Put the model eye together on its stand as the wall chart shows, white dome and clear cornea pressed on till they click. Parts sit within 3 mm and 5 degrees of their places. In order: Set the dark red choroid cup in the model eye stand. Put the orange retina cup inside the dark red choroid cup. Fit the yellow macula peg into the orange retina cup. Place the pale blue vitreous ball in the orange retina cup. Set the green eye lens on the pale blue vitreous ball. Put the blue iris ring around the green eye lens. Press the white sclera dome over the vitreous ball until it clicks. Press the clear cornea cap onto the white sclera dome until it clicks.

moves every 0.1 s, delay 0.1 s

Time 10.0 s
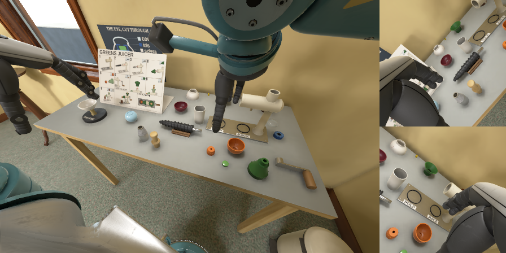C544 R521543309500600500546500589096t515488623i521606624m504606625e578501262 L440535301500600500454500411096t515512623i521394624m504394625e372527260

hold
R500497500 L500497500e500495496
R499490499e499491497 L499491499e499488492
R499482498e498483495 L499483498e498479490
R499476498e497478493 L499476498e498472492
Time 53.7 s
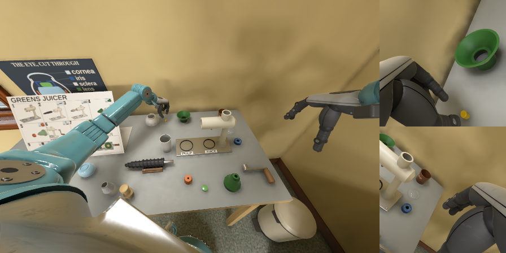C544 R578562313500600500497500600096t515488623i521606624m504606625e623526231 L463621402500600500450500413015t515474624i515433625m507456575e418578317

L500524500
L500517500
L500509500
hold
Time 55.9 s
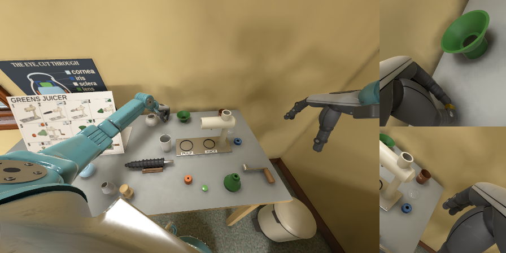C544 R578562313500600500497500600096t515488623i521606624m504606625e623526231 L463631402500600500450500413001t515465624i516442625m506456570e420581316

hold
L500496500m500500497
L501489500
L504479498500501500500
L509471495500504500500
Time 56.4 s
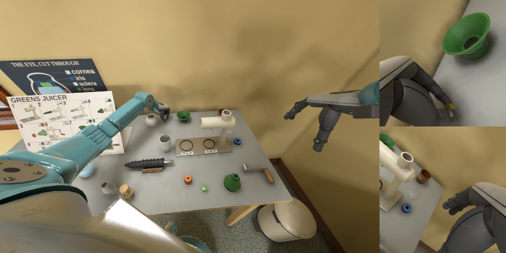C544 R578562313500600500497500600096t515488623i521606624m504606625e623526231 L463629402500600500450500413001t515465624i516442625m507456567e420581316

L517463491500507500500e495488506
L525457486500510500500
L528452481499511500500
L527449477499510500500
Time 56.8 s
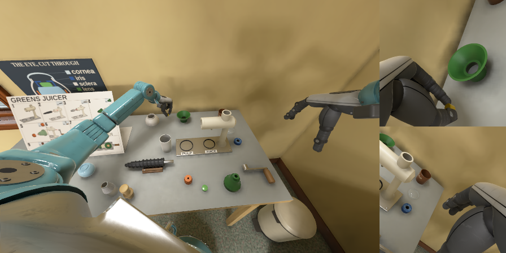C544 R578562313500600500497500600096t515488623i521606624m504606625e623526231 L470614398500600501442500418001t515465624i516442625m507456567e418576318

L517449472500504500500
L503452466500497500500
L487458462499490500500
L473464460499484499500
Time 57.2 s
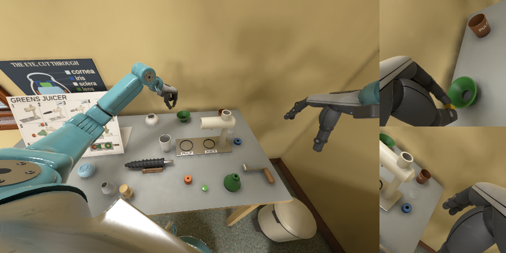C544 R578562313500600500497500600096t515488623i521606624m504606625e623526231 L477593386499600501437500422001t515465624i516442625m507456567e415571320

L466470462499484499500
L465478465499491500500
L471485472
L480490480499502500500
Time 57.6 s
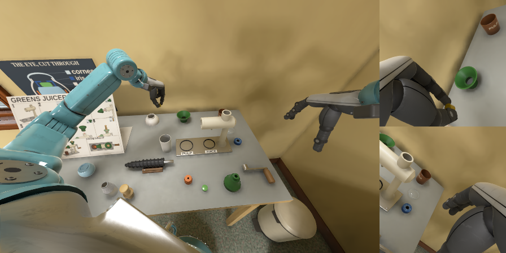C544 R578562313500600500497500600096t515488623i521606624m504606625e623526231 L464580370500600501453501412001t515465624i516442625m507456567e399564312

L489495489499503500500
L495498496499502500500
hold
L500500500
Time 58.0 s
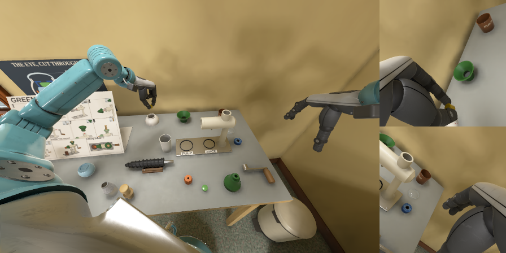C544 R578562313500600500497500600096t515488623i521606624m504606625e623526231 L459577365500600500450500413001t515465624i516442625m507456567e392559307

hold
hold
Lt502494499 B500500501
B499500506
B498499515
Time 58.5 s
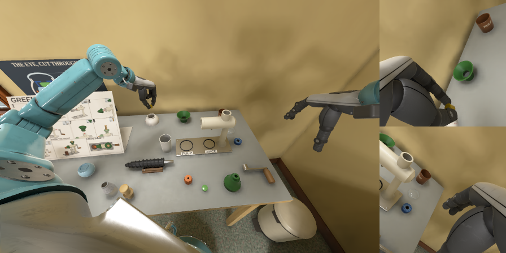C544 R578562313500600500497500600096t515488623i521606624m504606625e623526231 L459577365500600500450500413001t515465624i516442625m507456567e392559307

B496499527
B495499538
B493499547
B492498556
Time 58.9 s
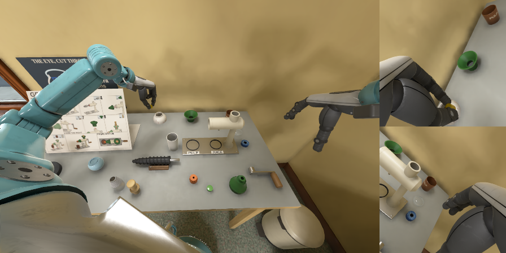C544 R578562313500600500497500600096t515488623i521606624m504606625e623526231 L459577365500600500450500413001t516465625i516442625m507456567e392559307

B492498563
B491498569
B490498573
B490497575
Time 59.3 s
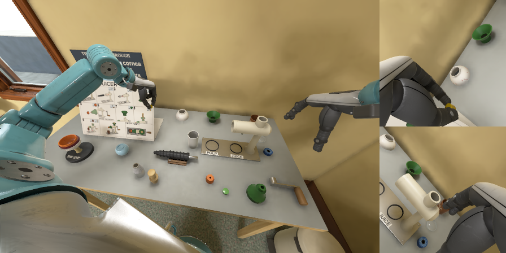C544 R578562313500600500497500600096t515488623i521606624m504606625e623526231 L459577365500600500450500413001t516465625i516442625m507456567e392559307

B490497576
B489498576
B490498574
B491498570
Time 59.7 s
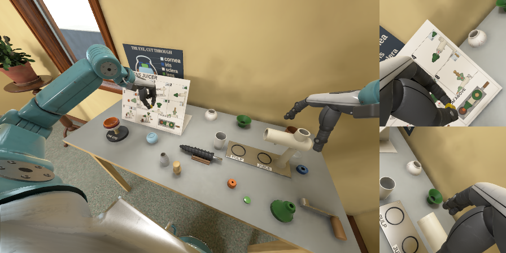C544 R578562313500600500497500600096t515488623i521606624m504606625e623526231 L459577365500600500450500413001t516465625i516442625m507456567e391559307

B491498564
B492498557
Lt500493498 B493498549
B495499540
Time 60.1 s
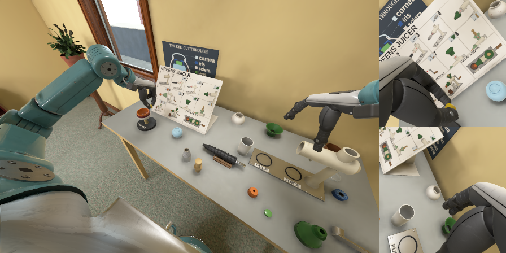C544 R578562313500600500497500600096t515488623i521606624m504606625e623526231 L459577365500600500450500413001t516465625i516442625m507456567e392559307

B496499530
B498500519
hold
hold
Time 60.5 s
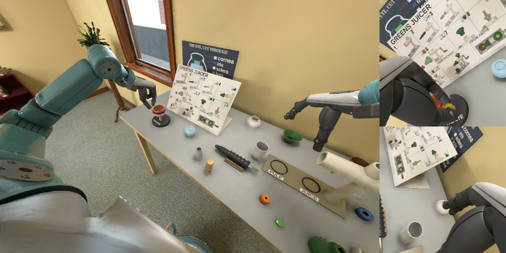C544 R578562313500600500497500600096t515488623i521606624m504606625e623526231 L459577365500600500450500413001t516465625i516442625m507456567e392559307

hold
hold
hold
hold
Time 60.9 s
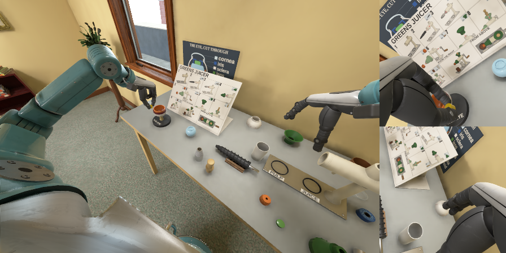C544 R578562313500600500497500600096t515488623i521606624m504606625e623526231 L459577365500600500450500413001t516465625i516442625m507456567e392559307

hold
L500504507500498500500
L499509516500496500500
L499516529501494500500
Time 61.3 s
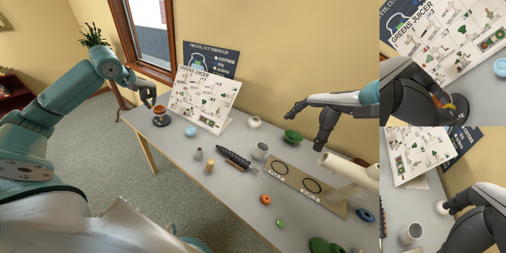C544 R578562313500600500497500600096t515488623i521606624m504606625e623526231 L459578367500600500452500412001t516465625i516442625m507456567e392559307

L499523540501491499500
L498528550501489499500
L497531555502488500500
L498530553502488500500
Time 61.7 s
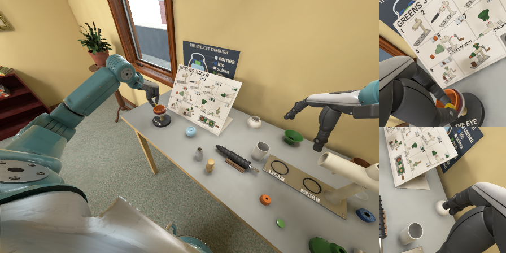C544 R578562313500600500497500600096t515488623i521606624m504606625e623526231 L458588384501600500464500407001t516465625i516442625m507456567e400566312

L498527546502489500500
L499520534502492500500
L499512523502495500500
L499505512501497500500
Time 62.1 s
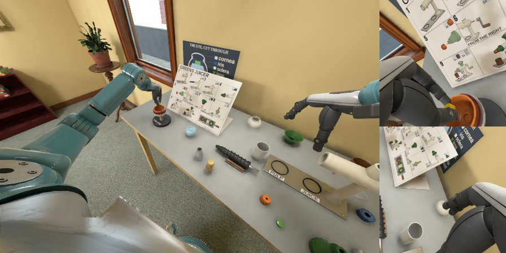C544 R578562312500600500497500600096t515488623i521606624m504606625e623526231 L457598402501600502477502403001t516465625i516442625m507456567e412571318

hold
hold
hold
L498508499501500501500
L497517499
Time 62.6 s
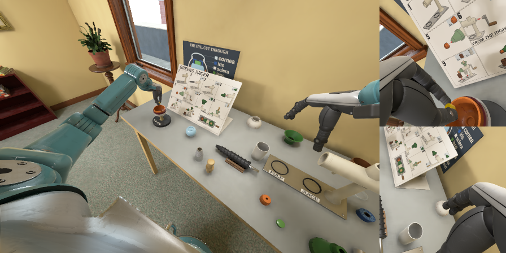C544 R578562313500600500497500600096t515488623i521606624m504606625e623526231 L457599404501600502479502402001t516465625i516442625m507456567e415571320

L497526499
L498531499
L499527499
L500518500
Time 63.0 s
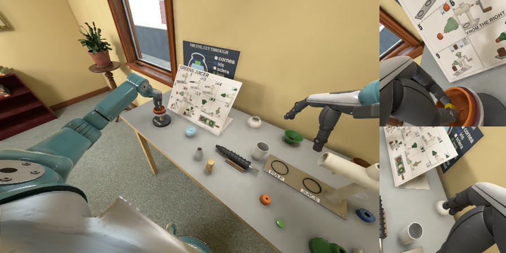C544 R578562313500600500497500600096t515488623i521606624m504606625e623526231 L456609403500600503479503402001t516465625i516442625m507456567e414575317

L500508500
hold
hold
L500500500
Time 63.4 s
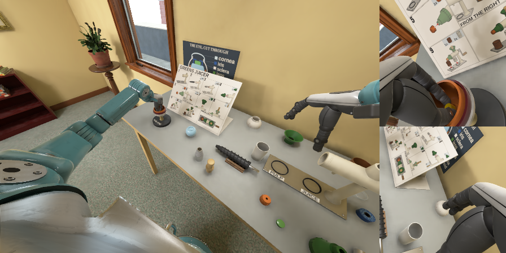C544 R578562313500600500497500600096t515488623i521606624m504606625e623526231 L456614403500600503479503402001t516465625i516442625m507456567e414577316

Lt500495499i500504499
Lt500498500i500501500
Lt500501500i500499500
Lt500502500
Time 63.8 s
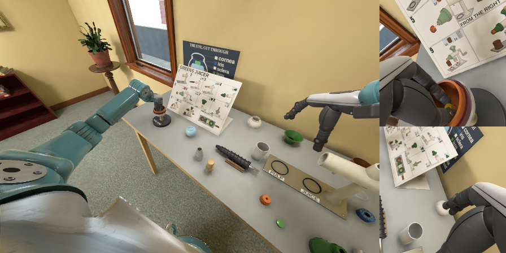C544 R578562313500600500497500600096t515488623i521606624m504606625e623526231 L456614403500600503479503402001t515465625i516441626m507456567e414577316

Lt500502500i500498500
Lt500503500i500497500
Lt500504500
Li499496500
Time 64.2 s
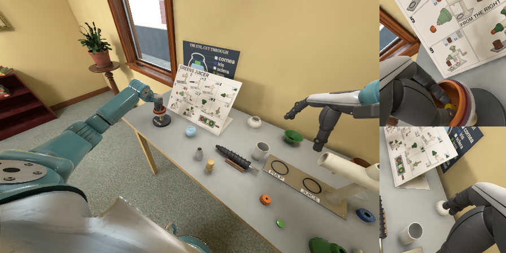C544 R578562313500600500497500600096t515488623i521606624m504606625e623526231 L456614403500600503479503402002t515466625i516441625m507456567e414577316

Lt500505500i499495500
Lt500506500i499494500
Li499493501
L500499500t500508501i499492501
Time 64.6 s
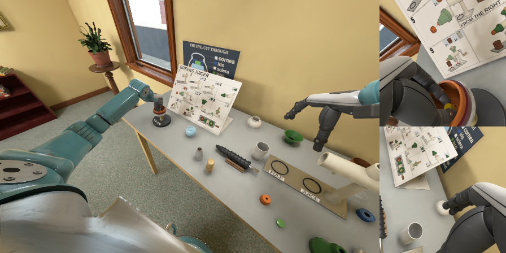C544 R578562313500600500497500600096t515488623i521606624m504606625e623526231 L456613403500600503479503402001t515465624i516442624m507456567e414576316

L500495500t500509501i499491501
L500492500i499491502
L500488500t500509502
L500481500t500501501i500496501m500500508
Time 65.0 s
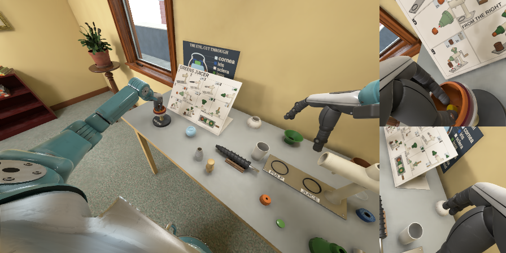C544 R578562313500600500497500600096t515488623i521606624m504606625e623526231 L456611403500600503479503402007t516469624i516438625m507456567e414576316

L500475500t500488497i501510497m500500506
L500478500t502477494i503520494m500500502
L500484500t500499500i500502500m500500502
L500492501t500500501i500499501
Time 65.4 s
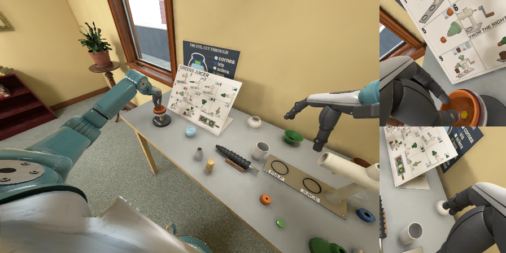C544 R578562313500600500497500600096t515488623i521606624m504606625e623526231 L456603403500600503479503402000t516462622i516443623m507456572e413573318

Lt499510503i498492503
L500500500i499496501
hold
hold
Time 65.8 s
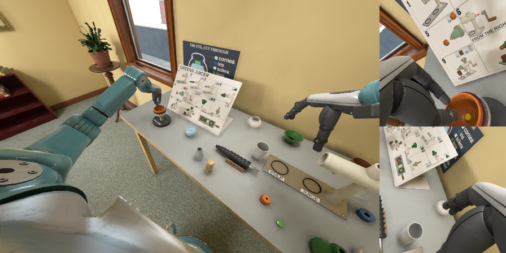C544 R578562313500600500497500600096t515488623i521606624m504606625e623526231 L456601403500600503479503402004t515467624i516439625m507457574e414572319

Lt500505501i500493502m499500505
Lt500518502i499479503m498495523
Lt500533501i502468501m497472544
Lt500538498i502466497m499448544
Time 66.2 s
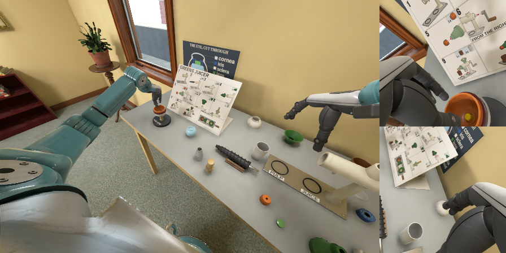C544 R578562313500600500497500600096t515488623i521606624m504606625e623526231 L456601403500600503479503402023t515478626i515425628m504456588e414572318

Lt500528496i505475496m500448528
Li503487497m499462509
Li503495499m500481501
hold
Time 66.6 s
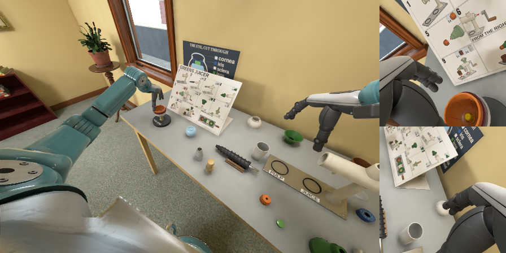C544 R578562313500600500497500600096t515488623i521606624m504606625e623526231 L456601403500600503479503402096t515511623i520395624m504400626e414572318

hold
hold
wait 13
L507497497500501500500t500492502i500504501m500503500
L516493494500502500500t500491502i500509501m500508500
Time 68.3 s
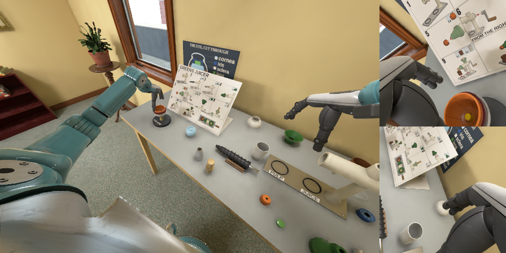C544 R578562313500600500497500600096t515488623i521606624m504606625e623526231 L456601403500600503479503402096t515512623i521396625m504394626e414572318

L530488488500505500500t500491501i500511500m500511499
L541487481500508500500m500511500
L550493474499513500500t500497500i500501499m500505500
L553503470499517500500t500496500i500501500m500504500
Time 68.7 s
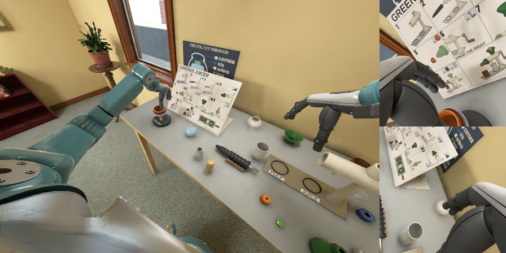C544 R578562313500600500497500600096t515488623i521606624m504606625e623526231 L470596397500600503470503405080t515502625i521408625m504406625e417573320

L552515466499518500500t500497500i500503500m500501500
L550523465499517500500t500487501i500511501m500504500
L545525467499513500500t500500499i500501500m500501500
L539524471499507500500t500501500
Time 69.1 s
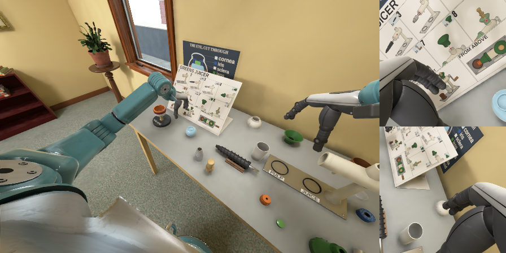C544 R578562313500600500497500600096t515488623i521606624m504606625e623526231 L492603383500600502447502415068t515494625i521413626m504409625e424578320

L528518478
L518511486
L508506494i500499500
L503502498
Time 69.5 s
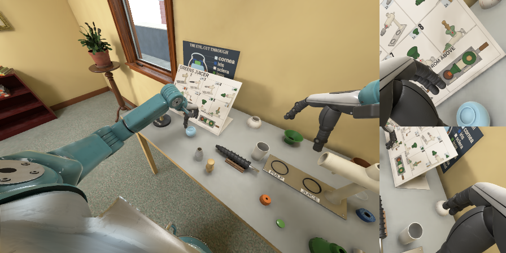C544 R578562313500600500497500600096t515488623i521606624m504606625e623526231 L503609374500600501444501417074t515498625i521409625m504409625e429584318

L500500500
hold
L499501500
L499507501e498499500
L499515501499500501500
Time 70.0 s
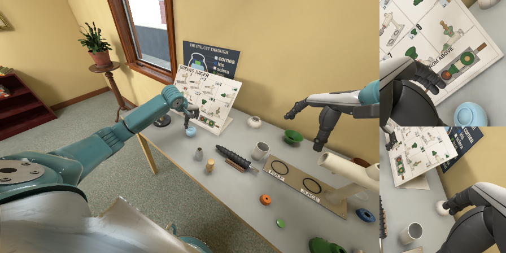C544 R578562313500600500497500600096t515488623i521606624m504606625e623526231 L503610374500600501444501417074t515498625i521409625m504409625e430584318

L499526501
L499533501
L499530500
L500520500
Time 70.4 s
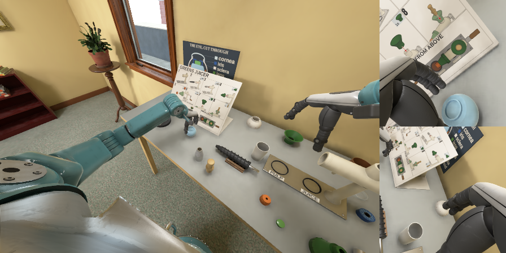C544 R578562313500600500497500600096t515488623i521606624m504606625e623526231 L502621374499600500444499417074t515498625i521409625m504409625e429586316

L500510500
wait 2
L500500500
Lt500499500i500502500m500503500
Lt500494500i500508500m500508500
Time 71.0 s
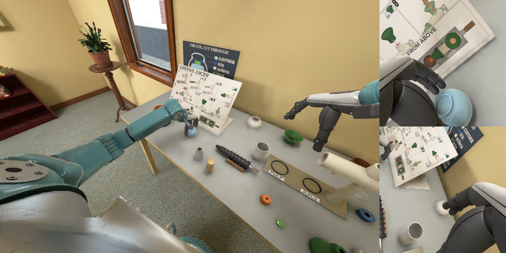C544 R578562313500600500497500600096t515488623i521606624m504606625e623526231 L502625374499600500444500417074t515498625i521409625m504409625e429588314

Lt500490500i500512500m500512500
Lt500490500i500512500m500512500
Lt500491500i500512500m500512500
Lt500491500i500499500m500511500
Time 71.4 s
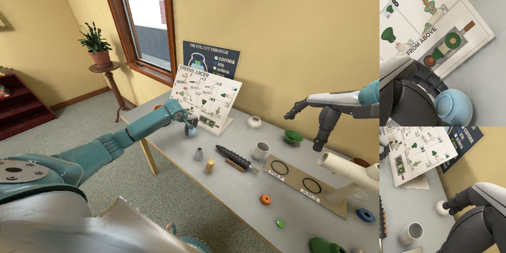C544 R578562313500600500497500600096t515488623i521606624m504606625e623526231 L502625374499600500444500417053t515489625i521421626m504421625e429588314

Lt500502500i500501500m499500500
Lt500497499i500502499m500499499
Lt500493499i500506499m500501499
hold
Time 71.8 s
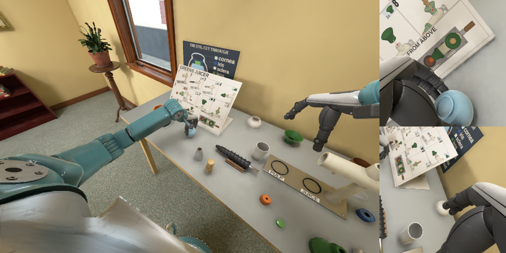C544 R578562313500600500497500600096t515488623i521606624m504606625e623526231 L502625374499600500444500417052t515490625i521422625m504423625e429588314

Lt500491500i500506500m500504500
Lm500504499
hold
Lt501491499
hold
L500499500
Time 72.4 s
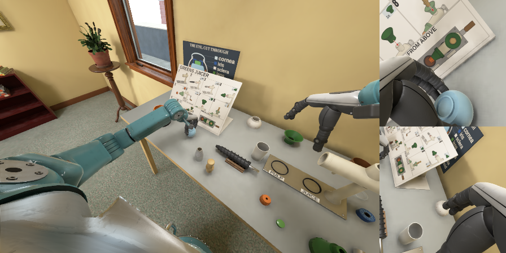C544 R578562313500600500497500600096t515488623i521606624m504606625e623526231 L502625374499600500444500417050t515489625i521423626m504425625e429588314

L500493500
L499485501
L494474504500499500500
L487465509500498500500
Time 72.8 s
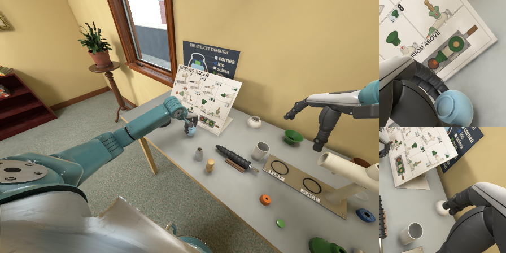C544 R578562313500600500497500600096t515488623i521606624m504606625e623526231 L502621375499600500444500417050t515489624i521423626m504424625e429587315

L479457514500496500500
L472454518500495500500
L467455521499494500500
L464458523499493500500
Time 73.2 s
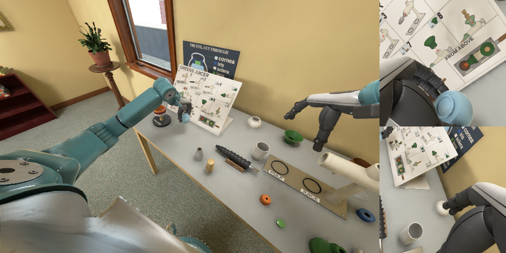C544 R578562313500600500497500600096t515488623i521606624m504606625e623526231 L492603381500600500449500414050t515489624i521423626m504424625e425580319

L461464526500492500500
L459472527500491500500
L457486528500490500500
L457498528500490500500
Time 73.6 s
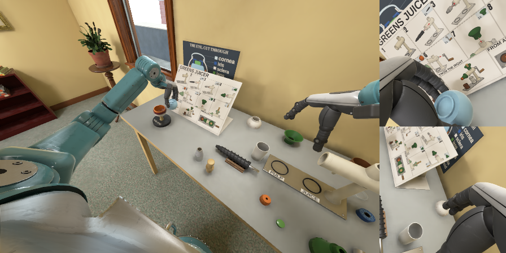C544 R578562313500600500497500600096t515488623i521606624m504606625e623526231 L475589392500600499460499408050t515489624i521423626m504424625e420572322

L460507525501489500500
L465509522501489500500
L474509516500491500500
L483505510500494500500
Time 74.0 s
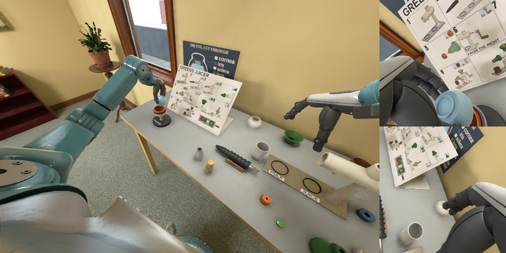C544 R578562313500600500497500600096t515488623i521606624m504606625e623526231 L459592402501600499475499403050t515489624i521423626m504424625e417569322

L492502505501497501500
hold
L500500500
hold
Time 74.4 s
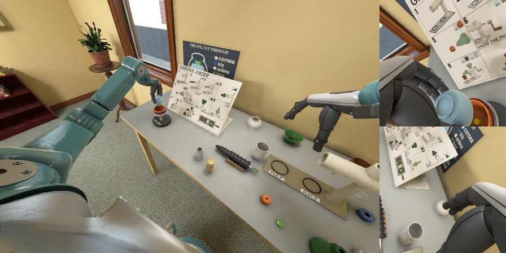C544 R578562313500600500497500600096t515488623i521606624m504606625e623526231 L456593404500600500479500402050t515489624i521423626m504424625e416569321

L500501499
L501507499500500499500
L501514499
L500523500500500499500
L500527500
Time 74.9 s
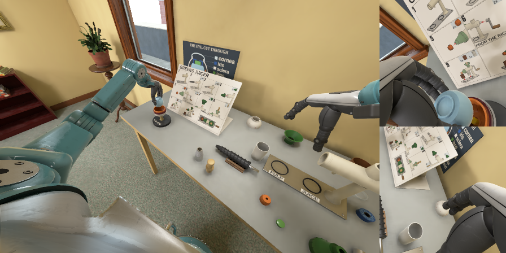C544 R578562313500600500497500600096t515488623i521606624m504606625e623526231 L456596404501600500479500402050t515489624i521423626m504424625e416570321

L500523500
L500515500
L500507500
L500502500
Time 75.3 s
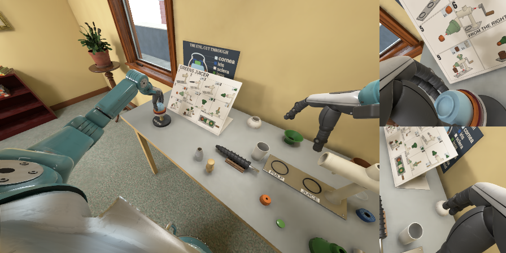C544 R578562313500600500497500600096t515488623i521606624m504606625e623526231 L456606404501600500479500402050t515489624i521423626m504424625e416574319

hold
hold
Lt500496500i500503500m500502500
Lt500501500i500501500m500500501
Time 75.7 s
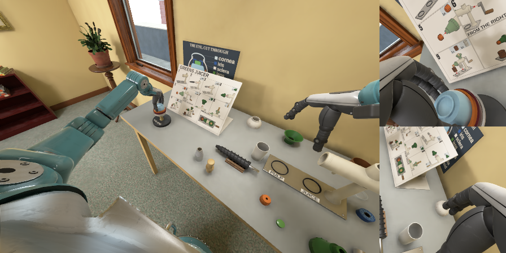C544 R578562313500600500497500600096t515488623i521606624m504606625e623526231 L456606404501600500479500402050t515489624i521423626m504424625e416574318

Li500499500m500499500
Lt500501500i500498500m500498500
Lt500502500i500497500m500497500
Lt500503500i500495500m500495500
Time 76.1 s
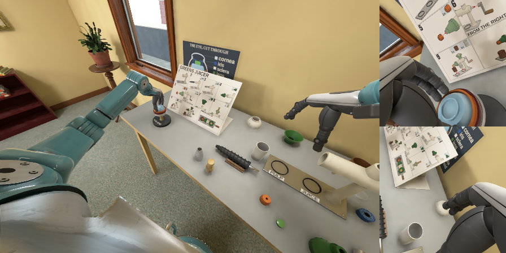C544 R578562313500600500497500600096t515488623i521606624m504606625e623526231 L456606404501600500479500402053t515490624i521421626m504423625e416574318

Lt500503500i500493500m500490500
Lt500501500
Lt500499500i500497500m500495500
Lm500499500
